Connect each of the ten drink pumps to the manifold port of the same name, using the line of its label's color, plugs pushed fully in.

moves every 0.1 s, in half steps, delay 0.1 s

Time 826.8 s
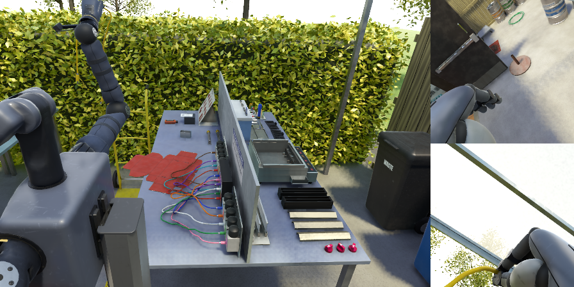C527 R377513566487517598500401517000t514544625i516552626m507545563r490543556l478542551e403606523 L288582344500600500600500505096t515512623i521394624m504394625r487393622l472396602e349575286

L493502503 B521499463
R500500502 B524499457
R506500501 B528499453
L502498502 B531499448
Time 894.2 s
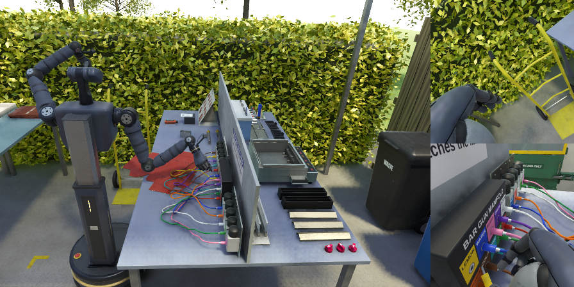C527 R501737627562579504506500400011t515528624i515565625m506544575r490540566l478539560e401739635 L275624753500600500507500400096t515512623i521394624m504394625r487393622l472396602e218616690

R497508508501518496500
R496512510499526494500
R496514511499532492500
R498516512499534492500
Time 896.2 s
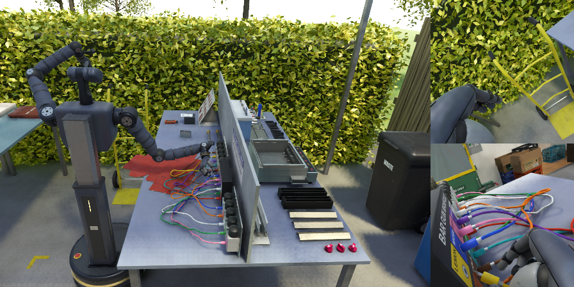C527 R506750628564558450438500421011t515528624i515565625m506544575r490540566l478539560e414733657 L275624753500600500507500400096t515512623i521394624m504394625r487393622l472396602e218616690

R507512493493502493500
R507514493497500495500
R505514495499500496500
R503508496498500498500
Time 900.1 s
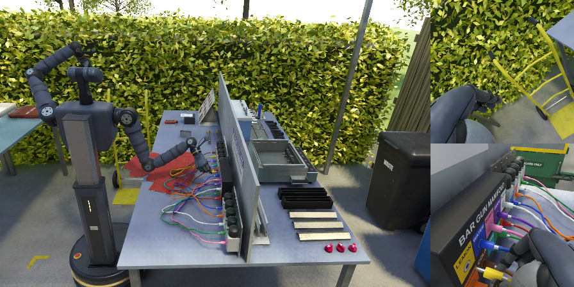C527 R502740625556583505508500400001t515536624i516558625m506545563r490543556l478541551e402739635 L275624753500600500507500400096t515512623i521394624m504394625r487393622l472396602e218616690

R500500500500500500500
hold
hold
hold
R500500498
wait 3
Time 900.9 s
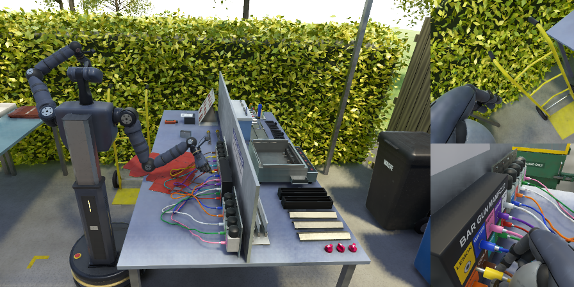C527 R502740625556583505508500400001t515536624i516558625m506545563r490543556l478541551e402739635 L275624753500600500507500400096t515512623i521394624m504394625r487393622l472396602e218616690

R504500501501500504500
R510498502500500510500
R512498502500500512500
R512498502500500510500
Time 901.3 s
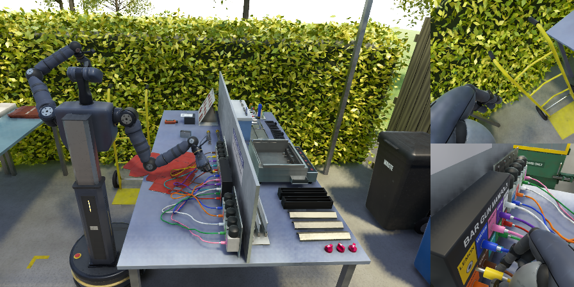C527 R503740625552585505508500400001t515536624i516558625m506545563r490543556l478541551e404738636 L275624753500600500507500400096t515512623i521394624m504394625r487393622l472396602e218616690

R506500501499500506500
hold
hold
R500498500
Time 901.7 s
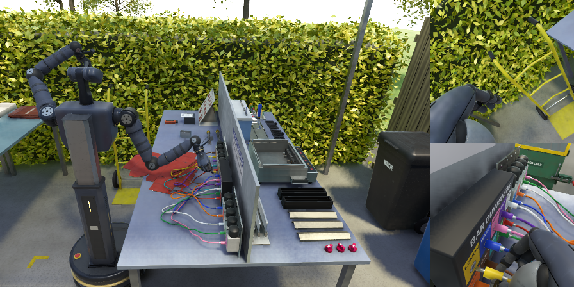C527 R504740626549587504508500400001t515536624i516558625m506545563r490543556l478541551e408737636 L275624753500600500507500400096t515512623i521394624m504394625r487393622l472396602e218616690

hold
R504498501
R506498501
R508498501
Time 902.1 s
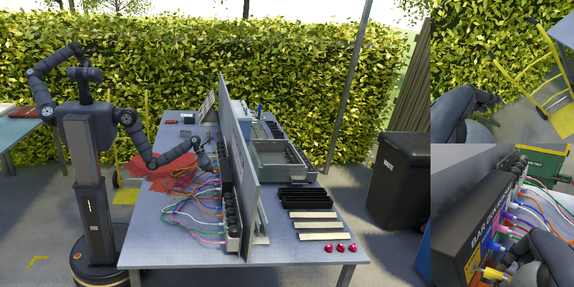C527 R504740626549587504508500400001t515536624i516558625m506545563r490543556l478541551e408736636 L275624753500600500507500400096t515512623i521394624m504394625r487393622l472396602e218616690

R510498502
R512498502
R512500502
hold
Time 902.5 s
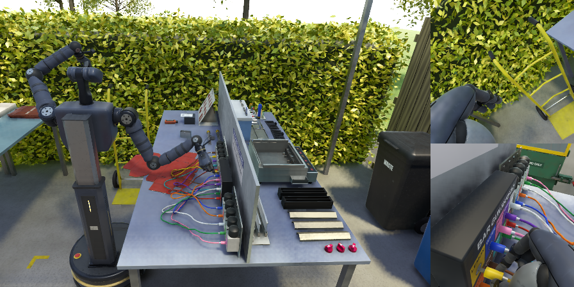C527 R506740626549587504508500400001t515536624i516558625m506545563r490543556l478541551e410736637 L275624753500600500507500400096t515512623i521394624m504394625r487393622l472396602e218616690

hold
hold
R508502503
R510502504
R511502504
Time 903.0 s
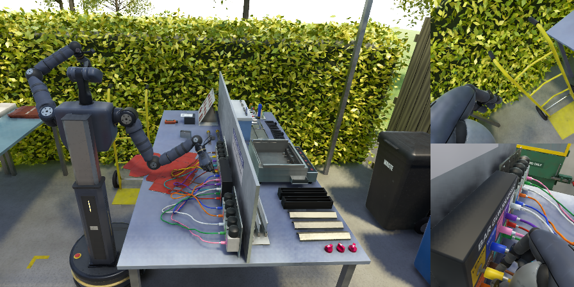C527 R507740626549587504508500400001t514536624i516558625m506545563r490543556l478541551e410735637 L275624753500600500507500400096t515512623i521394624m504394625r487393622l472396602e218616690

R515502505
hold
Rt507532484i507468483
hold
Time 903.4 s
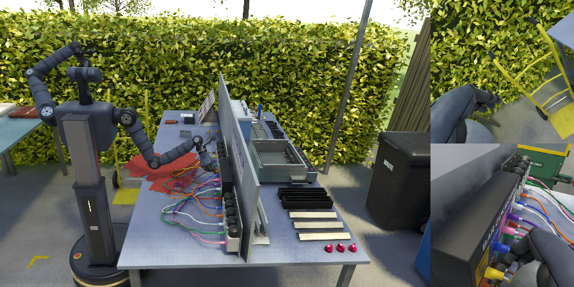C527 R508740626549587504508500400001t514536624i516559625m506545563r490543556l478541551e411735637 L274624753500600500507500400096t515512623i521394624m504394625r487393622l472396602e218616690

hold
R504502503499502494500t503517494i503483494
R500504502500506488500t499500500i500499500
R496504499500508486500t500498500i500501500e482508499
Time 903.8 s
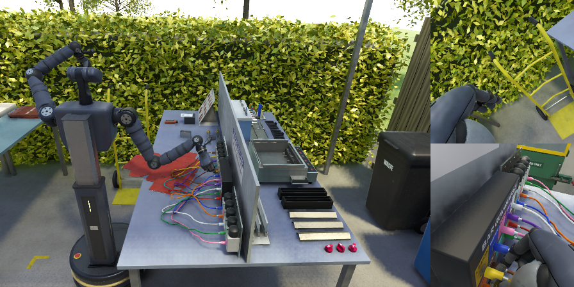C527 R508740626550586503507500400001t515536624i516559625m506545563r490543556l478541551e411735638 L274624753500600500507500400096t515512623i521394624m504394625r487393622l472396602e218616690

R492504499500508488500t500498500i500501500
hold
R496500499500502498500
hold
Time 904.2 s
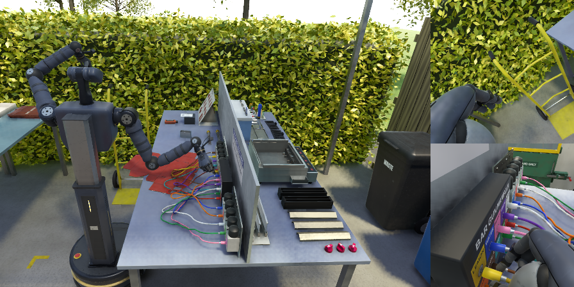C527 R507741626557582501502500400005t515533624i516561626m506545563r490543556l478541551e407737638 L275624753500600500507500400096t515512623i521394624m504394625r487393622l472396602e218616690

Rt499502499
Rt499500500i500495500m500498512r500497511l501498509
hold
Rr500498509
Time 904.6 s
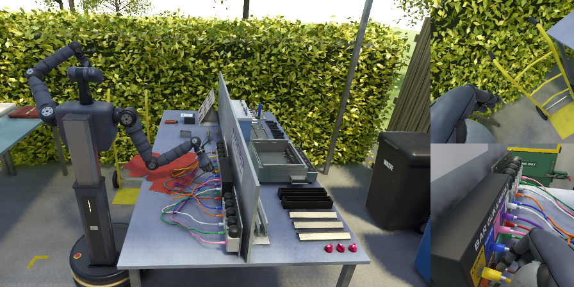C527 R507741626557582501501500400005t515533624i516561626m506545563r490543556l478541551e407737638 L275624753500600500507500400096t515512623i521394624m504394625r487393622l472396602e218616690

Rt501513496i502488495m500501502r500500501l500500501
Rt503526490i504477489m500500497r500500497l500500497
Rt505535483i507469482
R500500500t504534484m500500497r500500497
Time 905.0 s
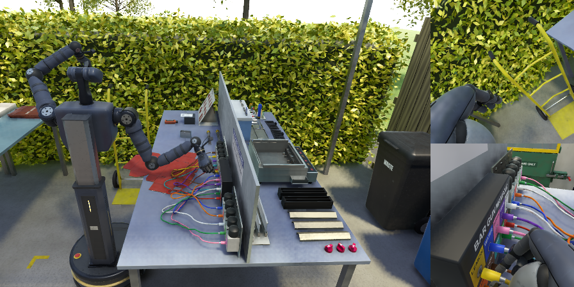C527 R507741626557582501501500400002t515533624i516557625m506543574r490540565l479539559e407737638 L275624753500600500507500400096t515512623i521394624m504394625r487393622l472396602e218616690

Ri504469482m500500497r500500497l501501498
Ri506469483m500500497l501501498
R506498503t505533484m500500497r500500497l501501498
R511496506500502500500m500500497r500500497l500500498
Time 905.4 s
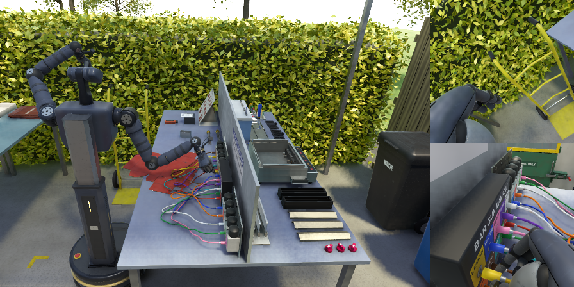C527 R507741626557582501501500400001t515534624i516557625m506543569r490540561l479540555e407737638 L275624753500600500507500400096t515512623i521394624m504394625r487393622l472396602e218616690

R518496511500510500500
R524498514500518498500m500500497r500501498l500500498
R528500515500518498500
R530502515500512498500t507530486i507467482m500500497r500501498l500501498
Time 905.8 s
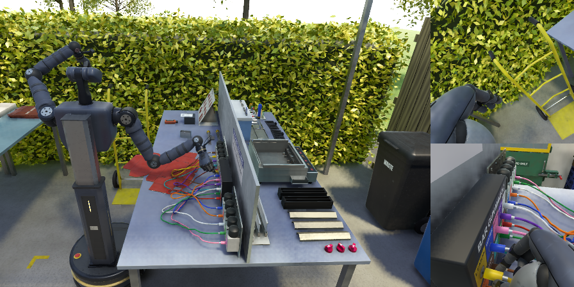C527 R508740627557582496493500400000t512536623i516559625m506543566r490540558l479540553e411735641 L274624753500600500507500400096t515512623i521394624m504394625r487393622l472396602e218616690

R532502516
R532500514
R526502513m500502499r499502499l500501499
R522502514
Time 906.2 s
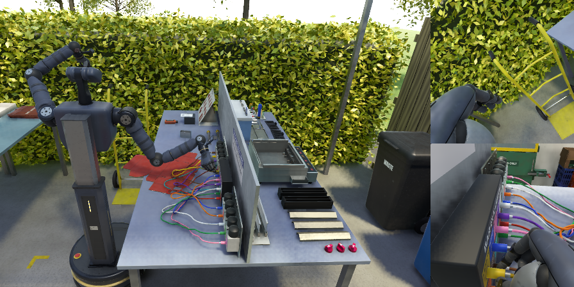C527 R510740627556582491486500401000t510541621i515563626m507544563r490541556l478541551e414734644 L274624752500600500507500400096t515512623i521394624m504394625r487393622l472396602e218616690

R524502514
L510500504
R520502512500494498500
R506504501500484498500t509522489i508462482
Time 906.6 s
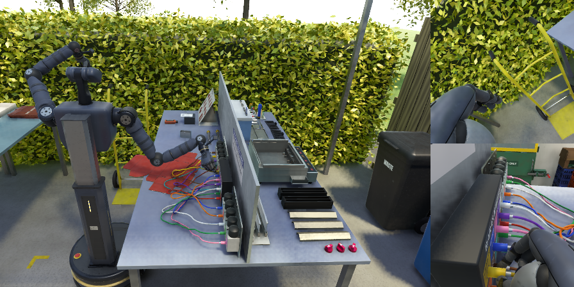C527 R510740628556582491485499401000t510543621i515564626m507545563r490543556l478542551e414734644 L274624752501600500507500400096t515512623i521394624m504394625r487393622l472396602e218616690

R493504491502474498500
R495502493500480498500t507522489i507464483e475512469 L508500503
Rt505524488i507466484
R506502503500500500500t504526488i506468485
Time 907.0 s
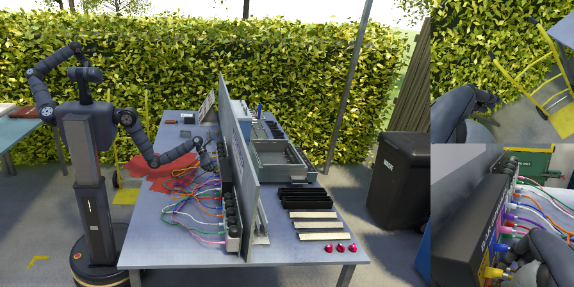C527 R509740627557582498497500400000t513539622i515561626m507545562r490543556l478542551e410736640 L275624753500600500507500400096t515512623i521394624m504394625r487393622l472396602e218616690

R511502506502502500500
R511502504
R511502504500500500500t505525488 L506500501
L506500501
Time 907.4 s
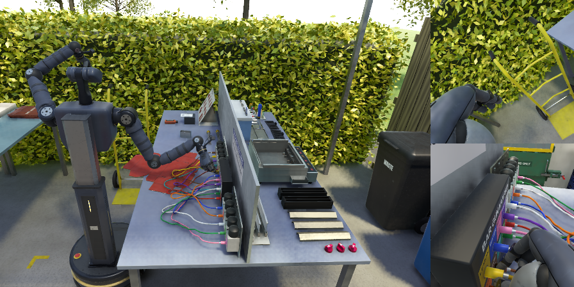C527 R509740627557582498496500400000t512539622i515561626m507545562r490543556l478542551e411736640 L274624753500600500507500400096t515512623i521394624m504394625r487393622l472396602e218616690

hold
R510502504t503520492i504475490
R508502501500494498500t501507498i501491498
R504500499500490498500t500499500i499501500
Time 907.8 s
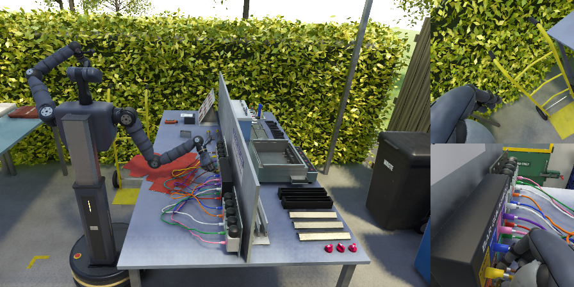C527 R509740627557582497496500400000t512539622i517561626m507545562r490543556l478542551e411735640 L274624753500600500507500400096t515512623i521394624m504394625r487393622l472396602e218616690

R505500495500490498500t499498500i495502500
R499500494500492500500t500497499i498503499
R497500495500494500500t501497500i499504500
Rt502495501i499502500m500498504r500500503l500498504
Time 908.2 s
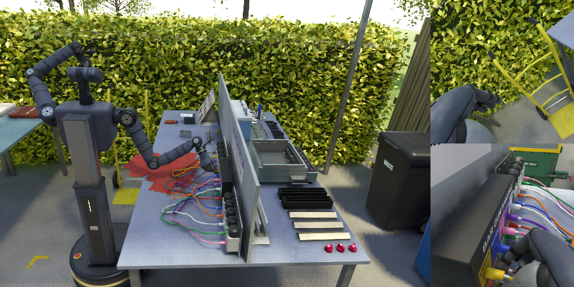C527 R509740627558582501501500400003t511536623i516563626m507545563r490543556l478542551e409736638 L275624753500600500507500400096t515512623i521394624m504394625r487393622l472396602e218616690

Rt504494502i500501500m500497505r500499504l500499503
Ri500499499m500499505r500498507l501498506
R498496500t502495501i500501499m500500503r500499504l501499503
R488482500t500490500i500509499m500500503r500501504
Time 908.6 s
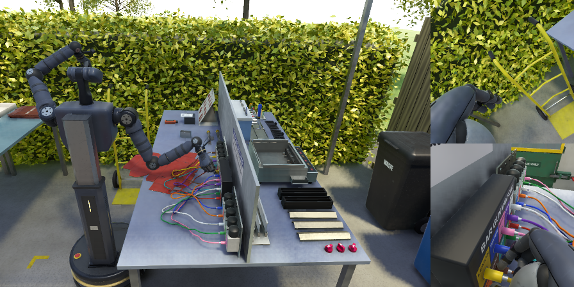C527 R509740626558582502503500400009t514530624i515566626m507543566r490542559l478541554e408736638 L275624753500600500507500400096t515512623i521394624m504394625r487393622l472396602e218616690

R472466497m500502504r500500502l500500502
R450454495t500493500m499501504r500500502
R432450496i500502500m500500504e476508488
R423450497m500499503r500500501l501500502e470510485
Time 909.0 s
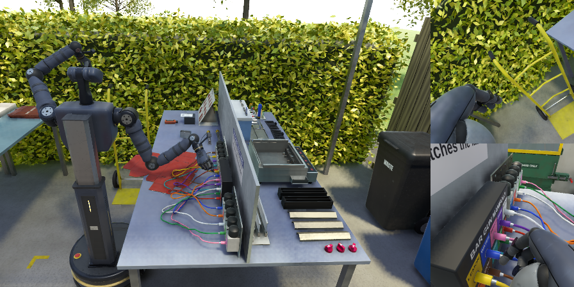C527 R505735626558582502503500400022t515521624i515574625m507544571r490541564l478540557e406737637 L275624753500600500507500400096t515512623i521394624m504394625r487393622l472396602e218616690

R419452496r500499501e468512509
R418452494e467514547
R418452496r500499501e471512572
R417454498e476506581
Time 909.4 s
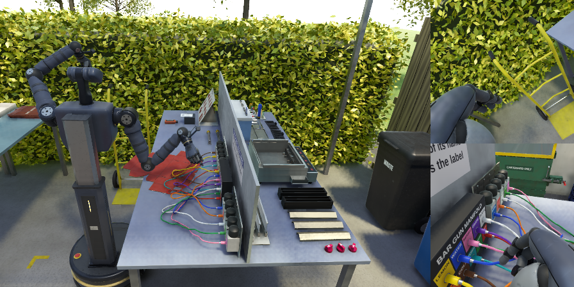C527 R485722624558581502503500400024t515519624i515575625m506543574r490541565l479540559e399740640 L275624753500600500507500400096t515512623i521394624m504394625r487393622l472396602e218616690

R419454496e483500584
R430460494e490492579
R448470497e498488569
R472484497e501492541
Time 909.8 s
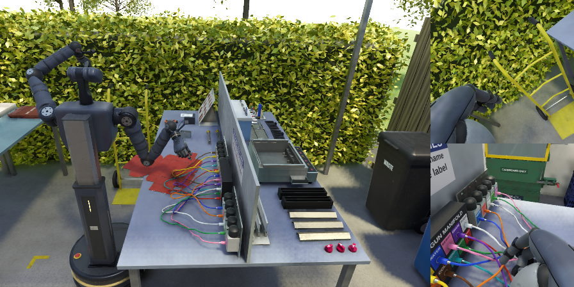C527 R468712623558582502504500400024t515519624i515575625m506543574r490540566l479540559e395740657 L275624753500600500507500400096t515512623i521394624m504394625r487393622l472396602e218616690

hold
hold
hold
hold
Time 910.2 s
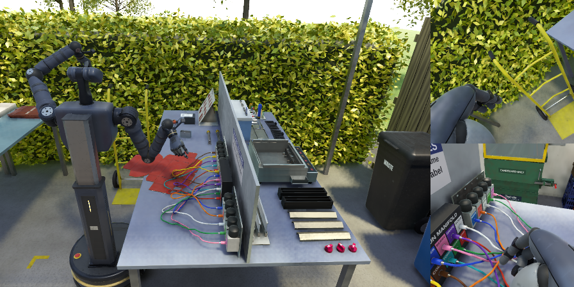C527 R464710623558582502503500400024t515519624i515575625m506543574r490540566l479540559e395739663 L275624753500600500507500400096t515512623i521394624m504394625r487393622l472396602e218616690

hold
hold
hold
hold
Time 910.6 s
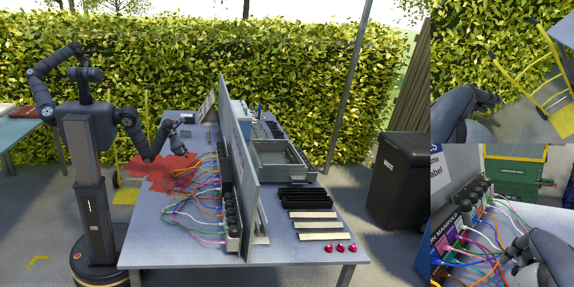C527 R464710623558582502503500400024t515519624i515575625m506543574r490540566l479540559e395739663 L275624753500600500507500400096t515512623i521394624m504394625r487393622l472396602e218616690

R500500500
hold
hold
hold
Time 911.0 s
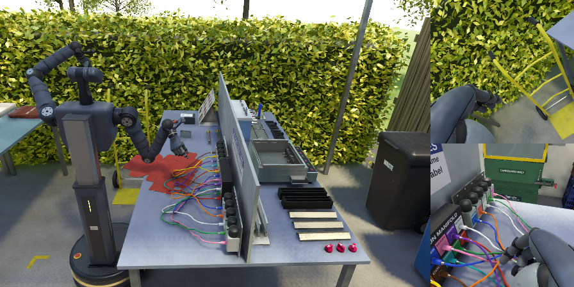C527 R464710623558582502503500400024t515519624i515575625m506543574r490540566l479540559e395739663 L275624753500600500507500400096t515512623i521394624m504394625r487393622l472396602e218616690

done
